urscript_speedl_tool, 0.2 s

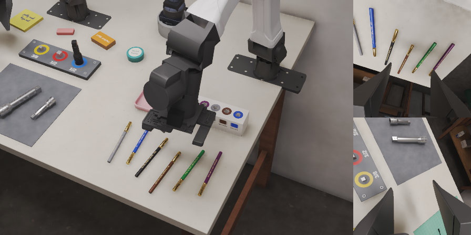R -504 770 995, 8 77 -63, -61 -46 -64, 75. L -21 808 656, -16 97 -20, 94 8 -33, 75. Camera 890, -3 76 65, 100 4 0

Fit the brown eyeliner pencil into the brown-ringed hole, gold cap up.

speedl(in_tool([0.000, 0.000, 0.000, 0.00, 0.00, 0.00]), a=5) # right
rq_move(0) # right
speedl(in_tool([-0.018, -0.035, 0.056, -0.06, -0.13, 0.53]), a=5) # left
rq_move(0) # left
